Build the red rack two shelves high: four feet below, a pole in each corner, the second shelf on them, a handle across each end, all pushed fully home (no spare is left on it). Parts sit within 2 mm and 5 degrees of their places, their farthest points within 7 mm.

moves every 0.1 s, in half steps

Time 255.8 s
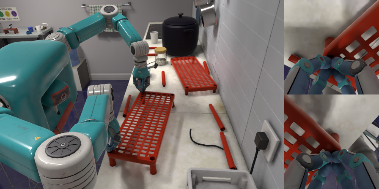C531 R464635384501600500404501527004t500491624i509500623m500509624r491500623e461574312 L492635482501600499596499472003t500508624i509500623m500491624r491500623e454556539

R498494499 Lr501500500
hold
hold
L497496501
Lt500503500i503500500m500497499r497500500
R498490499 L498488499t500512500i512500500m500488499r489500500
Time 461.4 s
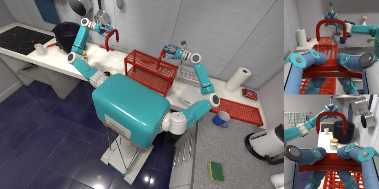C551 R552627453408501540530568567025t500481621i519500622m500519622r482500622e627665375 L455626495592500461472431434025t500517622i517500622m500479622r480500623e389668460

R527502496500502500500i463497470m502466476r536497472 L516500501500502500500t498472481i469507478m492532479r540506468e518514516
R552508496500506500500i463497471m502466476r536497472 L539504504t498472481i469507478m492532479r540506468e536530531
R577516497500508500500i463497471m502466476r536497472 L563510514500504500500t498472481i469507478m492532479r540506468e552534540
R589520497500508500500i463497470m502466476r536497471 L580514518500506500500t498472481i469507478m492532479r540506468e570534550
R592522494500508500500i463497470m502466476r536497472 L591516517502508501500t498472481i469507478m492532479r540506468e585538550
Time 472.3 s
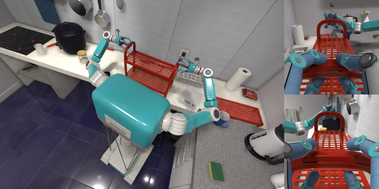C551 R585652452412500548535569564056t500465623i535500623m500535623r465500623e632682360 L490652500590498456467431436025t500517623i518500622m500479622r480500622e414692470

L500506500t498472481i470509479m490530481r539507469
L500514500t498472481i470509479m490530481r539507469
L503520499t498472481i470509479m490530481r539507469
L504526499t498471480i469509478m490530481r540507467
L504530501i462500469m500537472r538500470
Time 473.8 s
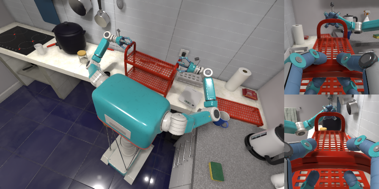C551 R585652452412500548535569564056t500465623i535500623m500535623r465500623e632682360 L491652500590499456467431436025t500518623i518500622m500480622r481500622e414692471

Lt500501500i501500500m500499500r499500500
Lt500502500i502500500m500499500r499500500
Lt500503500i503500500m500498500r498500500
Lt500503500i503500500m500497500r497500500
Lt500513500i513500500m500486501r488500500
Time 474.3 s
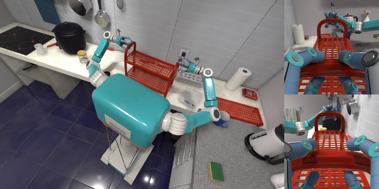C551 R585652452412500548535569564056t500465623i535500623m500535623r465500623e632682360 L491652501590499456467431436033t500523623i523500623m500476622r477500623e414692471

Lt500516499i516500499m500482500r485500500
Li515500499m500489500r490500500
Lt500504500i506500500m500497500
Li500500501
Lt500498501
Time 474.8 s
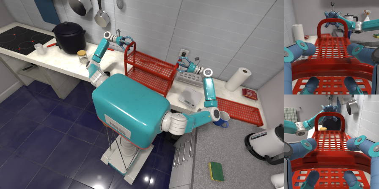C551 R585652452412500548535569564056t500465623i535500623m500535623r465500623e632682360 L491652501590499456467431436058t500536623i536500623m500465623r465500623e414692471

hold
Lt500499500
hold
Rt500504500i496500500m500496500r505500500 L498498499t500495500i495500500m500504500r504500500
R499496497499498502500t500505500m500495500 L496496501t500495500
R497494497t500505500i495500500m500495500r505500500 L495494503499502502500t500495500i494500500m500504500r505500500
R496492499497498501500t500505500i496500500m500495500r505500500 L495494503497502501500t500495500i494500500m500504500r504500500
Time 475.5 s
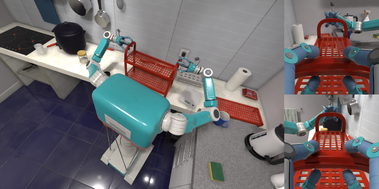C551 R585652452412500547534569564048t500469623i531500623m500531623r470500623e632682360 L491652501589499455467430436049t500530623i530500623m500468623r468500623e415691471

R496492499497498501500t500505500i496500500m500495500r505500500 L495494503t500495500i494500500m500504500r504500500
Rt500505500i496500500m500495500r505500500 Lt500495500i494500500m500504500r504500500
R499496497t500505500i496500500m500495500r505500500 Lt500495500i494500500m500504501r504500501
Rt500505500i496500500m500495500r505500500 Lt500495500i494500500m500504501r504500501
Rt500505500i496500500m500495500r506500500 Lt500495500i494500500m500505500r505500500
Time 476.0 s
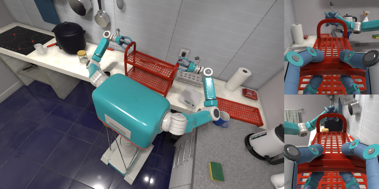C551 R584651452411500546533570563035t500476623i526500623m500525623r475500623e632682361 L490651502589499455467430437037t500523623i523500623m500473623r473500623e415691471

Rt500505500i496500501m500499500r501500500 Lt500495500i494500500m500506500r506500500
Rt500505499i496500500 Li499500500m500506500r506500500
Rt500500499i495500500m500500499 Lt500493497i490500495m500510496r510500496
Ri494500499r500500499 L498498499t500482490i474500484m500526485r526500485
Rt500499500i495500500 Lt500473481i462500470m500538472r538500472
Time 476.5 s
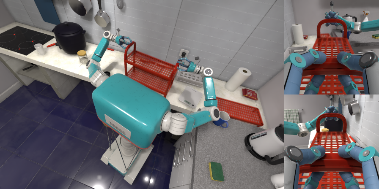C551 R585651452411500546533570563032t500479623i521500623m500525624r476500624e632682361 L490652502589499455467430437029t500519623i519500623m500477624r478500624e415691471

R499498497t500506498i492500497m500491497r510500496 Lt500472480i461500468m500538471r539500470
Rt500518491i476500486m500474487r527500486 Li462500469r538500471
Rt500526484i465500474m500463476r538500475 Lt500474482
Rt500520488i471500480m500470482r531500482
R501506498t500522487i468500478m500469480r532500479 L498504499
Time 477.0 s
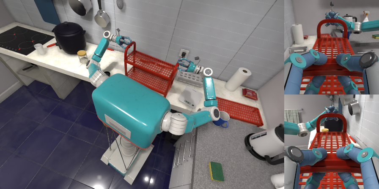C551 R584651452411499546533570563025t500482622i518500622m500521622r479500622e632682361 L490652502589499455467430437025t500517622i518500622m500479622r479500622e415691471

R501512498t500524485i466500474m500466477r535500476 L498512499
R503520499t500527482i463500470m500463473r538500472 L498520499
R503526499r537500472 L500524500
R504530499m500464472r537500471 L503528503
R504532501m500464472 L505532504500502506500
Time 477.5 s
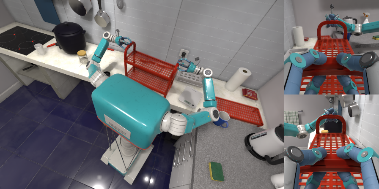C551 R584651451412497547532569565025t500482622i518500622m500520622r481500622e631683361 L490652501589497455466431436026t500518622i518500622m500479622r480500622e415692471

hold
hold
R503526503 L503526505
R503520503 L503518505
R503512503 L504510506
R503506503 L503504505
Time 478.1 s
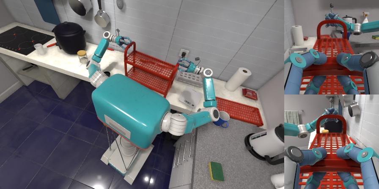C551 R585651451411498546532570564025t500482622i518500622m500520622r481500622e631683361 L490652501589498455466430437025t500518622i518500622m500479622r480500622e415691471

R503504503
L501504503
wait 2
Rt500515492i479500488m500479489r522500488 Lt500485493i478500488m500522489r522500489
Rt500501500i499500500m500499500r501500500 Lt500501500i499500500m500501500r501500500
Rt500499500i501500500m500501500r499500500 Lt500502500i501500500m500499500r499500500
Rt500498500i502500500m500502500r498500500 Lt500502500i502500500m500498500r498500500
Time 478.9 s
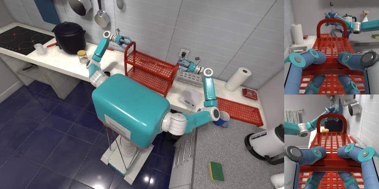C551 R585651452411499546532570564029t500480623i520500623m500522623r478500623e632682361 L490652502589499455467430437030t500521623i520500623m500477623r478500623e415691471

Rt500497499i503500499m500503499r498500499 Lt500502499i503500499m500497499r497500499
Rt500492500i509500500m500508500r493500500 Lt500508500i509500500m500492500r493500500
Rt500485500i516500500m500515500r486500500 Lt500515500i516500500m500485500r486500500
Rt500485501i516500500m500511501r489500501 Lt500516500i517500500m500489500r489500500
Rt500491500i510500500m500506500 Lt500509500i510500500m500494500r494500500
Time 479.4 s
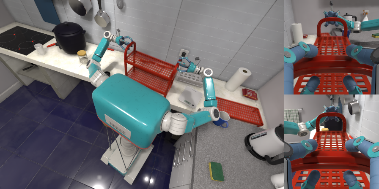C551 R585652452411500546533570563057t500464623i535500623m500534623r466500623e632682361 L490653502589500455467430437058t500536623i535500623m500465623r466500623e415691471

Rt500499500i502500500m500501500r498500500 Lt500501500i502500500m500499500r498500500
Rt500502500
hold
hold
L499496497
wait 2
R499496497t500504500i496500500m500497500r504500500 L499494496t500497500i496500500m500503500r504500500
R497494497m500496500r505500500 L500492494t500496500m500504500r505500500
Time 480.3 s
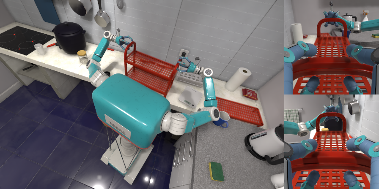C551 R585652452411500546533570563053t500467623i534500623m500534623r467500623e632682361 L490652502589499455467430437054t500534623i534500623m500466623r467500623e415691471

R495492496t500504500i496500500m500496500 Li496500500m500504500
R497492497t500504500i496500500m500496500r505500500 L499496497t500496500i496500500m500504500r505500500
Rt500504500i496500500m500496500r505500500 Lt500496500i496500500m500504500r505500500
R499496497t500504500i496500500m500496500 Li496500500m500504500
Rt500504500i496500500m500496500r505500500 Lt500496500i496500500m500504500r505500500
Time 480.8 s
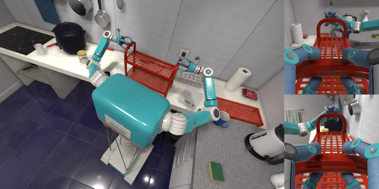C551 R585651452411500546533570563041t500473623i528500623m500528623r474500623e632682360 L490652501589499455467430437043t500528623i528500623m500472623r474500623e415691471

Rt500504500i496500500m500496500r505500500 Lt500496500i496500500m500504500r505500500
Rt500504500i496500500m500496500r505500500 Li496500500m500504500r505500500
Rt500504500i496500500m500496500r499500500 Lt500496500i496500500m500504500r502500500
Rt500504500i496500500m500496500r499500499 Lt500496501i496500501m500504501r499500500
Rt500504500i496500500m500496500r499500499 Li496500501m500504501r499500500
Rt500502500i496500500m500501500 L499496497t500496500i495500500m500499500
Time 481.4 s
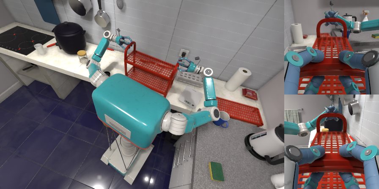C551 R585651452411500546533570563032t500479623i523500623m500524623r475500623e632682360 L490652501589500455467430437033t500522623i523500623m500476623r476500623e415691471

Rt500499500i496500500r499500500 Lt500499500i494500500
Ri495500500 Lt500494497i491500496m500510496r508500497
Rt500507497i492500496m500489496r508500497 Lt500483491i476500486m500528486r525500487
Rt500519491i476500486m500473487r525500488 Lt500478488i470500480m500535480r532500481
Rt500528483i465500473m500462474r537500476 Lm500532481
Rt500528481i463500470m500461471r537500474 Lr528500483
R501502498i464500471r535500475 L499502497t500477485i467500476m500535475r533500478
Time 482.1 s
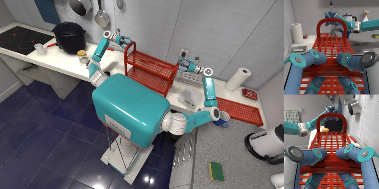C551 R584651452411500546533570563025t500482622i518500622m500521622r479500621e632682361 L490652501589500455467430437026t500518622i518500622m500479623r479500622e415691471

R501508498m500463472 L501508498t500474483i464500472m500538472r535500475
R504516499t500526482 L503516499t500473482i463500470m500539470r536500473
R506522500498500499500 L506522502
R508528501i465500472r534500476 L508526502
R511532504 L511530504t500473481
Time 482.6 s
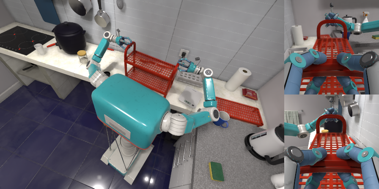C551 R585651451412498547532570564025t500482622i518500622m500520622r480500621e631683360 L490652501589498455466430437025t500519622i518500622m500481622r481500621e415692471

R511534504 L513532504
R513534504 L513532504
L513534504
hold
hold
hold
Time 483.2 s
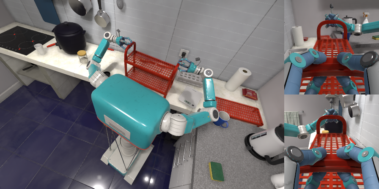C551 R585651451411497546531570565025t500482622i518500622m500520622r481500621e631683361 L491652501589497455466431437025t500519622i519500622m500481622r482500621e416692471

R515534507 L515532507
R518534508 L518532508
R522534511 L522534511
R525534512 L523534514
hold
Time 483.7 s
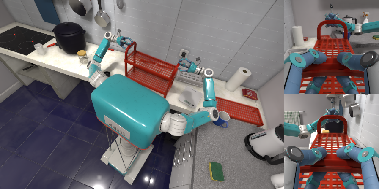C551 R586651451411497545531570565025t500481622i518500622m500520622r480500621e631683361 L492652501589497455465431437025t500519622i519500622m500481622r482500621e417692472

Rr534500474 L516532509498500506500
hold
hold
R514530509 L510528509
R510524508 L506522508
R504518508 L503516505
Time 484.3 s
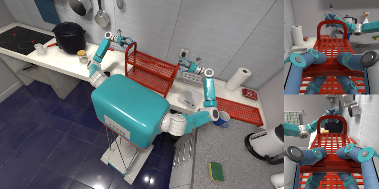C551 R586651451411497546531570564025t500482622i518500622m500520622r480500621e631683361 L493652501589498455466430437025t500519622i519500622m500481622r482500621e417692472

R500510506 L499510504
R497506503 L495504503
R493502502 L493500502
hold
R496500501
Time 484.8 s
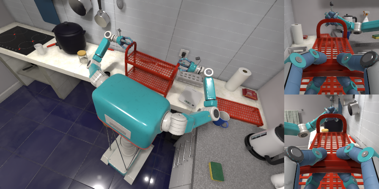C551 R586651452411499546532570563024t500482622i518500622m500520622r480500621e632682361 L492652501589499455467430437024t500519622i518500622m500481622r481500621e416691472

hold
L498500499
hold
R496500501
hold
R496500501
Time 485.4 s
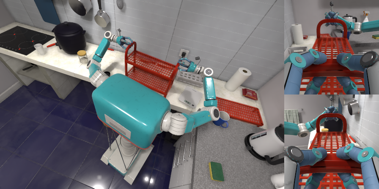C551 R585651452411500546533570563024t500482622i518500622m500520622r480500621e631682361 L492652501589499455467430437024t500518622i518500622m500481622r481500621e416691472

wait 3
Rt500515493i479500489m500479489r520500490 Lt500485493i478500488m500522488r521500489
Rt500501500i499500500m500499500r501500500 Lt500499500i499500500m500501500r501500500
Rt500499500i501500500m500501500r499500500 Lt500501500i501500500m500499500r499500500
Rt500498500i502500500m500502500r498500500 Lt500502500i502500500m500498500r498500500
R498500499t500497499i503500499m500502499r498500499 Lt500503499i503500499m500498499r498500499
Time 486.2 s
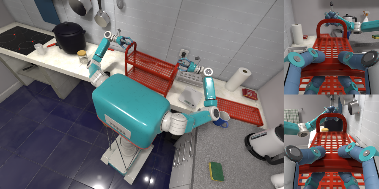C551 R585651452411500546533570563030t500479623i521500622m500523622r477500622e631682361 L492652501589499455467430437030t500521622i521500623m500478623r478500622e416691472

Rt500491500i509500500m500508500r492500500 Lt500508500i510500500m500492500r492500500
Rt500485500i515500500m500514500r485500501 Lt500515500i516500499m500486500r485500500
Rt500486500i516500500m500512501 L499498497t500514501i516500500r487500501
Rt500493500i509500500m500506500r493500501 Lt500507500i508500500m500493500r493500501
Rt500499501i502500501m500502501r499500501 L499496497t500501501i502500501
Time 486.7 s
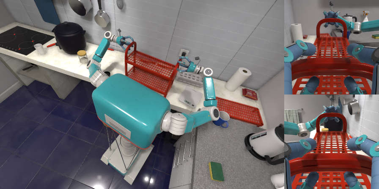C551 R585652452411500546533571563057t500465623i536500623m500535623r465500623e631682361 L492652501589499455467429437057t500536623i536500623m500465623r465500623e416691472

Li498500500
Lt500499500i498500500
Ri499500500 Lm500500501
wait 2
R511498491t500492500i508500500m500507500r492500500 L483496507t500509500i509500500m500492500r491500500
R528496484t500484500i517500500m500516500r483500500 L465494516t500517500i517500500m500483500r483500500
R546494475t500477500i524500500m500523500r476500500e514490477 L450488524t500524500i525500500m500476500r476500500
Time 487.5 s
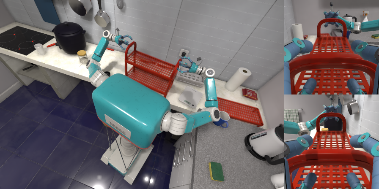C551 R588651451411500547533571563069t500458624i541500624m500541624r459500624e632682360 L488652503589499455467429437070t500542623i541500623m500459624r459500623e415690472

R557492468t500474500i527500500m500527500r473500500 L440480529t500528500i528500500m500472500r473500500
R564486464t500479500i524500499m500525499r475500499 L438464528502502501500t500522500i524500500m500476499r476500500
R564478464i516500499r484500499 L443450528
R554478469t500492499 L455448523r493500499
R539482477 L465456516t500502500
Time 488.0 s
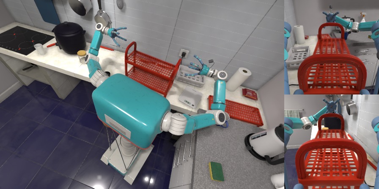C551 R606647442411499547533570563126t500428623i573500623m500573623r427500623e636678353 L473641512589500454467430437126t500572623i573500623m500427623r427500623e414679475

R519488487 L480474508
L493490502
hold
hold
hold
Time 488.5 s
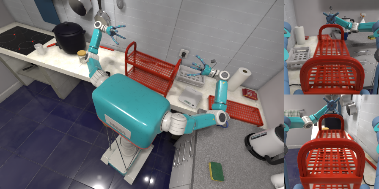C551 R607647441411499546533571563126t500427623i573500623m500573623r427500623e636677352 L471639512589500454467430437126t500573623i573500623m500427623r427500623e414676476

hold
hold
hold
hold
hold
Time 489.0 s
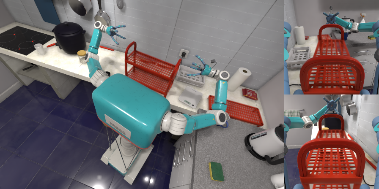C551 R607647441411499546533571563126t500427623i573500623m500573623r427500623e636677352 L471639512589500454467430437126t500573623i573500623m500427623r427500623e414676476

done
